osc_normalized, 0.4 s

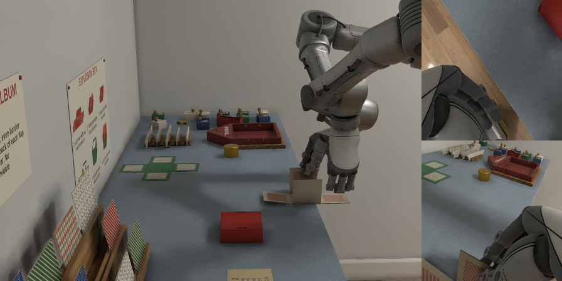R 517 -81 64, 41 6 -91, 15 -99 0, 0, tips 17 42 135, 25 60 136, 6 56 136, -11 56 131. L 484 111 106, 2 -67 -74, 2 -74 67, 21, tips 15 -32 134, 25 -70 135, 7 -69 135, -11 -70 131. Base. Camera 736 1537 591, 2 -97 -26, -100 -2 -3

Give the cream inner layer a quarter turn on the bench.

[0.122, 0.017, 0.002, 0.009, 0.001, 0.735, 1.00, 0.007, 0.088, -0.035, -0.006, -0.028, -0.020, 0.000, -0.020, -0.013, 0.000, -0.024, 0.001, -0.003, 0.001, -0.004, -0.005, -0.001, 0.001, 0.58, 0.000, 0.000, 0.000, 0.000, 0.000, 0.000, 0.000, 0.000, 0.000, 0.000, 0.000, 0.000, 0.000, 0.000, 0.000]
